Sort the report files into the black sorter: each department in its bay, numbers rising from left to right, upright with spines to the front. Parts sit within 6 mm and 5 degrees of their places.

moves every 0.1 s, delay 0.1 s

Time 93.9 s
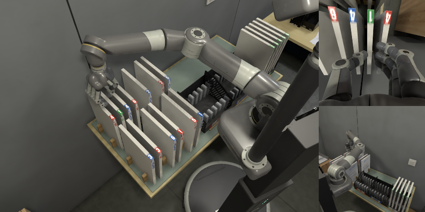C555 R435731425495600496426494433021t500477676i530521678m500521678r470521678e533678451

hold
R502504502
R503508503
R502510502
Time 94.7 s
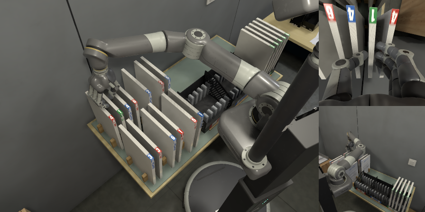C555 R435736425495600496426493433021t500477676i530521678m500521678r470521678e534681452

R500504500m500501500
Rt500499500
R500503500
Ri500502500
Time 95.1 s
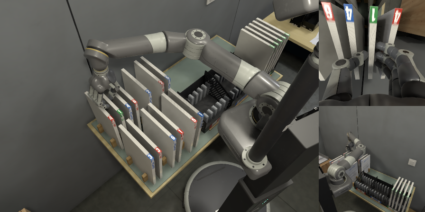C555 R435737426495600495426493433020t500477676i530521678m500521678r470521678e534682453

hold
Rt500503500i500496500m500497500r500497500
R501503500t500504500m500496500r500496500
R502505501m500496500
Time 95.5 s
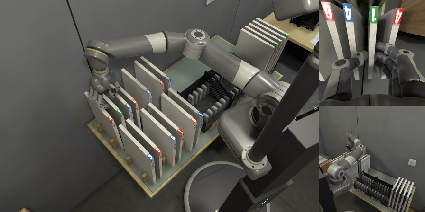C555 R436738426495600495426493433018t500478676i530520678m500520678r470520678e534682453

Rt500504500i500495500m500496500r500496500
Rt500499500i500499500m500496500r500496500
Rt500499500m500501500r500501500
Rt500508497i500497499m500497499r500497499
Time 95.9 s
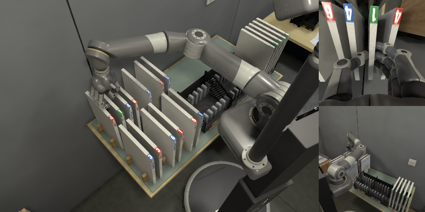C555 R436738426495600495426493433013t500480676i530517678m500516678r470517678e535682453

Rt500517493i500492497m500494497r500494497
Rt500522491i500489496m500489496r500489496
Rt500519492
R500501500i500488496m500489496
R500497500
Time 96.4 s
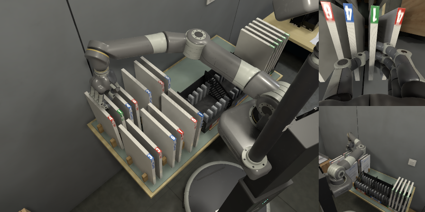C555 R436738426495600495426493433010t500483675i530516678m500517678r470517678e535682453

R500490500e498497498
R499478499
R499470498
R500471498
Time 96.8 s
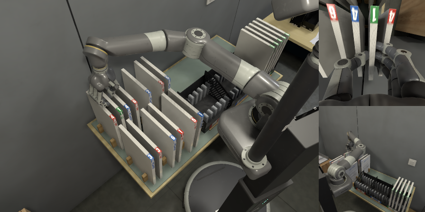C555 R435733426495600495426493433010t500483675i530516678m500516678r470517678e534680453

R500479500
R500489501
hold
hold
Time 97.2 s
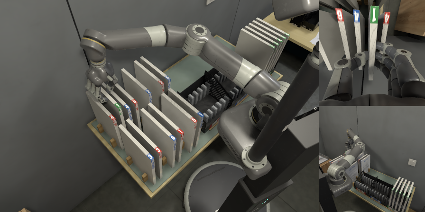C555 R435726426495600496426493433010t500483675i530516678m500516678r470517678e534674451

hold
hold
R501498500
R501496500
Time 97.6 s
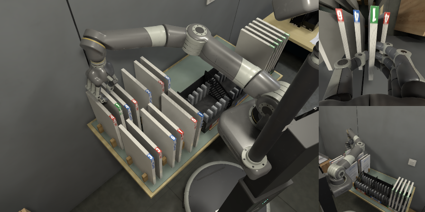C555 R435726426495600496426493433010t500483675i530516678m500516678r470517678e534674451

R501485500499500501500e502496500
R501471500e502488497
R502457500500500501500e502478493
R503446499500500501500
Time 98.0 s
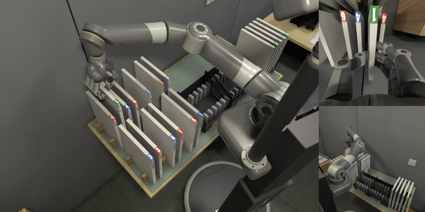C555 R436717426494600495426492433010t500483675i530516678m500516678r470517678e534671450

R504436498500500501500
R504430498500500501500e503459478
R505428499501500502500e500460474
R504428500e498461465
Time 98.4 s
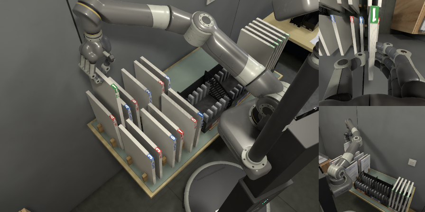C555 R437689425492600495426490433010t500483675i530516678m500516678r470517678e535656443

R505434500
R507442501
R513450505
R522459510
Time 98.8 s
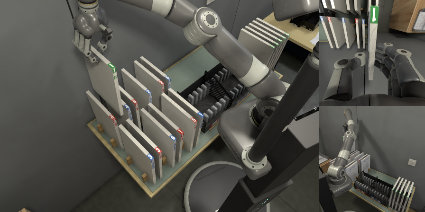C555 R440662426491599495427490433010t500483675i530516678m500516678r470517678e534640427

R530473515
R535486518
R536495519e543482533
R538499520e548479528
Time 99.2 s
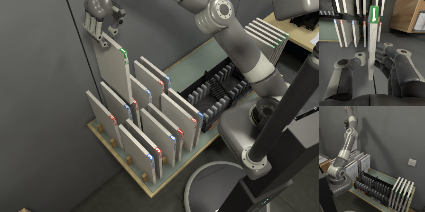C555 R452652432491599496427490433010t500483675i530516678m500516678r470517678e543631430

R542502520e551479523
R544504521e552480516
R546505523499500499500e553478508
R548505524499500498500e553476500
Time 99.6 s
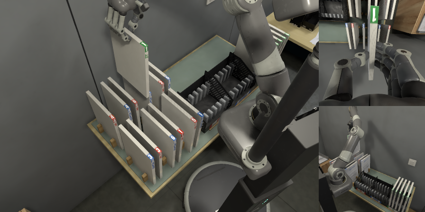C555 R470653441491599496427490433010t500483675i530516678m500516678r470517678e565622441

R549505525e551475490
R551506526e549472477
R552506527500500498500e544471466
R549506525e534475461
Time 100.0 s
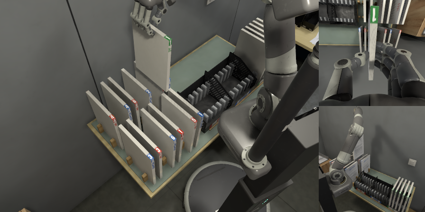C555 R492657453492600495426491433010t500483675i530516678m500516678r470517678e589611437

R545505522499500499500e528483468
R544505522
R544505523
R545506523
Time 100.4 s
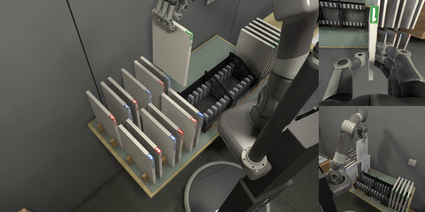C555 R512659463493600495426491433010t500483675i530516678m500516678r470517678e603603423

R545506521
R545506521e521498489
R546506522e526502499
R550507525e528504502
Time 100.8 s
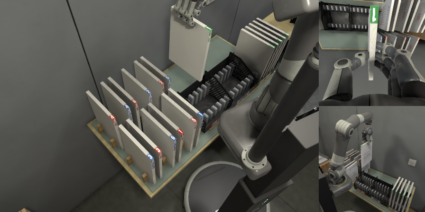C555 R532663473493600495426491433010t500483675i530516678m500516678r470517678e613601416

R557508528e529505500
R562509530
R565509530
R565509532
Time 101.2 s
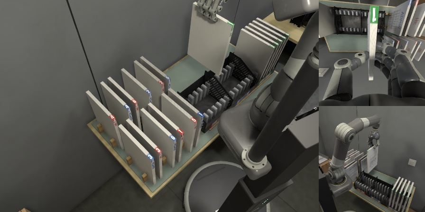C555 R557667485493600495426491433010t500483675i530516678m500516678r470517678e627603416

R565510532
R565510532
R564509531t500518492i500488494r500489495
R564510531
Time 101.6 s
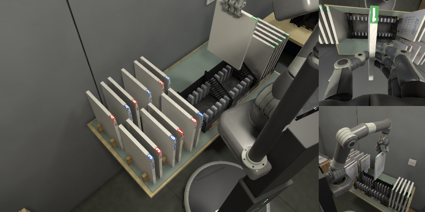C555 R586671499493600494427491433010t500483675i530516678m500516678r470517678e639607417

R563511531
R560513530
R554517527e518516515
R545524522e519517514
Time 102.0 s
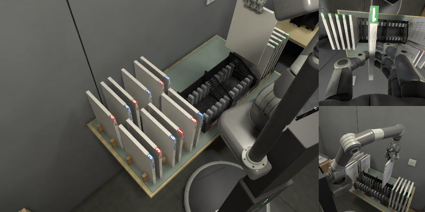C555 R613677513493600494426491433010t500483675i530516677m500516678r470517677e647613422

R532534516e518517512
R520542511e517516510
R509546506e516515508
R503544502e514514506
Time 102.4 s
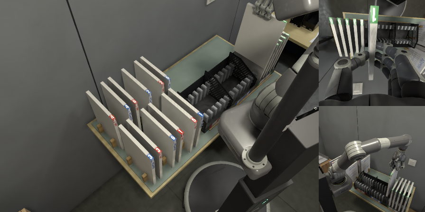C555 R626693519493600494426491433010t500483675i530516677m500516678r470517677e655621427

R500535500e510512505
R499524500
R498513500
R498506499
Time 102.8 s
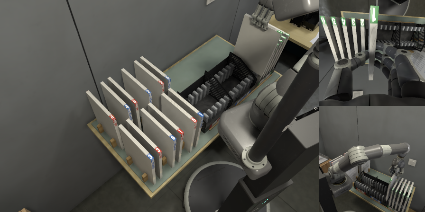C555 R627708519493600494426491433010t500483675i530516677m500516678r470517677e660626430

hold
hold
R500498500
hold
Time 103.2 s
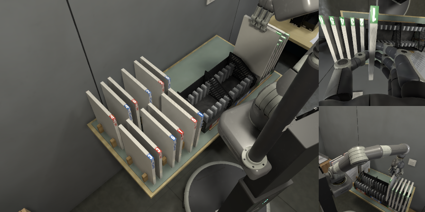C555 R626709519494600495426492433010t500483675i530516677m500516678r470517677e661626430

R500500501
R499503502
R497507503
R496508505
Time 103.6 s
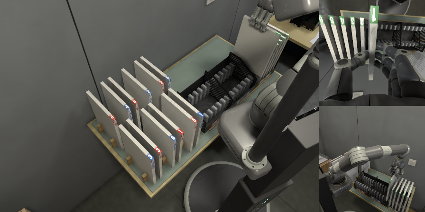C555 R626710520493600495426492433010t500483675i530516677m500516678r470517677e661627430

R496509506
R498509504
R499507502
R499503500
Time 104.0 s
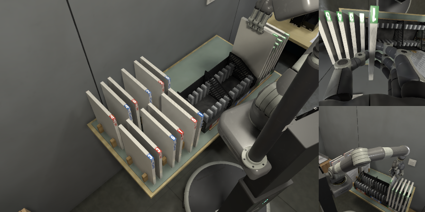C555 R625714522493600494426491433010t500483675i530516677m500516678r470517677e661629434

hold
hold
hold
R500507499
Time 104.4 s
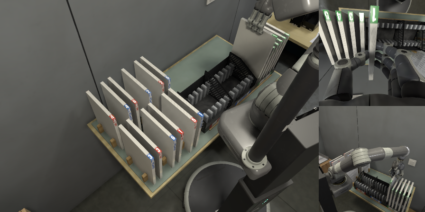C555 R624715522494600495426492433010t500483675i530516677m500516678r470517677e661629434

R499516498501501500500
R498525498e509510503
R497531497501500499500e509512505
R496532496501500498500e506510505
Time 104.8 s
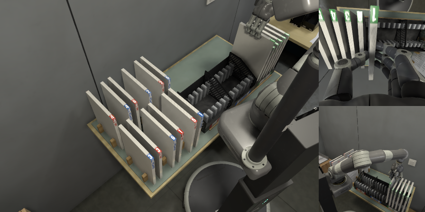C555 R624724521494600495426492434010t500483675i530516677m500516678r470517677e663632435

R495529495502500498500
R495522496501500498500
R498514498
R500507500
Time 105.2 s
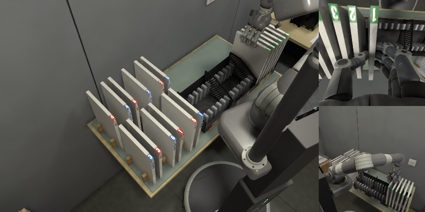C555 R622736520497600497426496433010t500483675i530516677m500516678r470516677e665636437

R500503499
hold
R499500500
hold
hold
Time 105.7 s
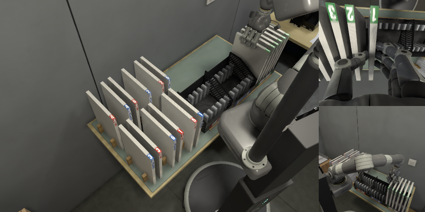C555 R622737520497600497426496433010t500483675i530516677m500516678r470517677e665636438

R499501500t500513495i500491497m500492497r500492497
Rt500505498i500497499m500497499r500497499
Rt500499500i500501500m500501500r500501500
Rt500498500i500502500m500502500r500502500
Rt500497500i500503500m500503500r500503500
hold
Rr500501500
hold
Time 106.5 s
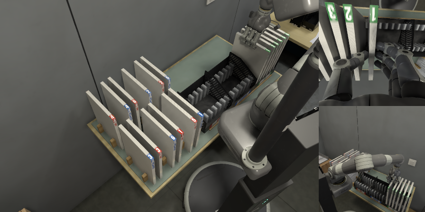C555 R622737520497600497426496433017t500479675i530519678m500519678r470520677e665636438

R500500500
R500495500t500499500
R499488499
R495481495
R489479488m500501500
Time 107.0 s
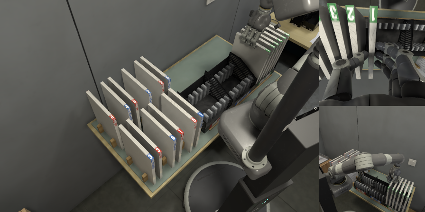C555 R622735520497600497426496433018t500478675i530519678m500520678r470520677e664635437

R478482478i500501500e496486487
R467486468t500499500r500501500e496485485
R460490461i500502500m500501500e493483484
R455494456e492483485
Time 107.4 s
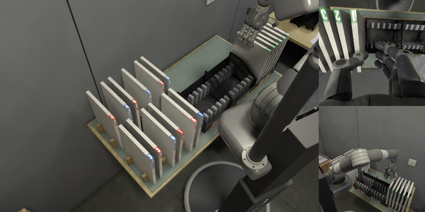C555 R613727511497600497426496433019t500478675i530520678m500520678r470520677e662628431

R453498454t500499500e491486488
R453499454t500499500r500501500e491488491
R454500454t500499500e490490494
R454500454t500499500
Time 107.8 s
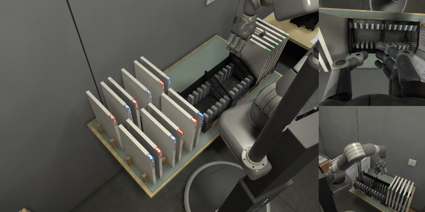C555 R593725491498600498426497433020t500477675i530521678m500521678r470521677e658621425

R453500454t500499500
R453500454
R452500454499499502500
R452500454
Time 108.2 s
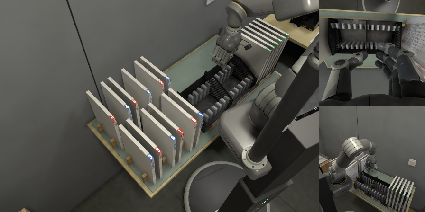C555 R573725470498600497425497433021t500476675i530521678m500521678r470521678e651616424

R453499454
R453499455
R452499454
R452500454
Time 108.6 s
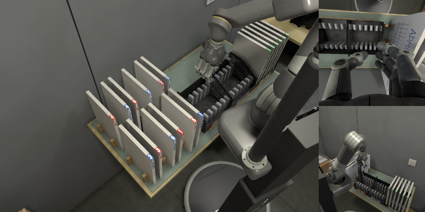C555 R552725450497600497426496433022t500476675i530521678m500521678r470521678e639611427

R454500456
R456499458
R459499461498500502500e461492498
R463499465e463492492
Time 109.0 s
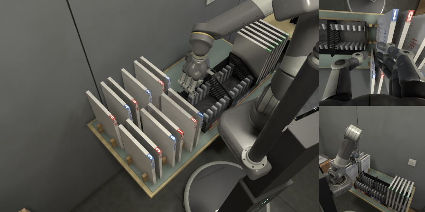C555 R533726431497600498426496433022t500476675i530521678m500521678r470521678e620606428

R465499467e465493492
R467499469
R468499471
R469499472e472507511
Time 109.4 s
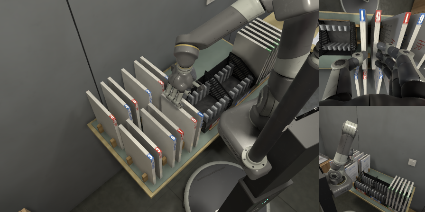C555 R518726416497600496426495433022t500476675i530521678m500521678r470521678e603603424

R470502472e471514525
R470505472e467519529
R470507472e463520525
R473509473500499501500e465514510
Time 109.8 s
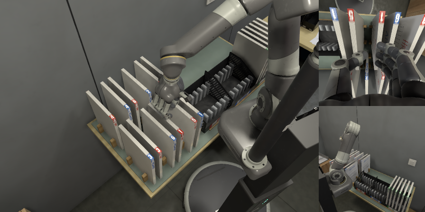C555 R505726403497600496426495433022t500476675i530521678m500521678r470521678e589608432

R477511477
R485508485
R492505493
R497502498
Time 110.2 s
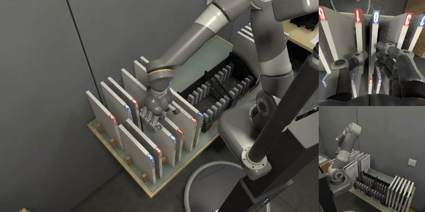C555 R495731393497600496426495432022t500476675i530521678m500521678r470521678e575613434

R500500499
hold
hold
R500504499
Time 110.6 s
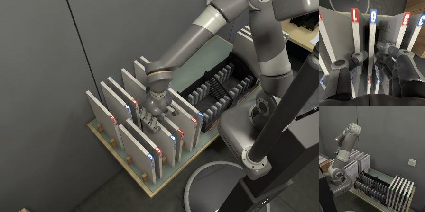C555 R494731392496600496426494432022t500476675i530521678m500521678r470521678e574614434

R500508498500500501500
R500510499
R500510499500501501500
R501509500
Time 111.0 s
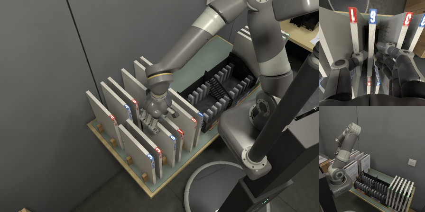C555 R494734392495600496426494433022t500476675i530521678m500521678r470521678e573614434

R501507501
R500504500t500500501
hold
hold
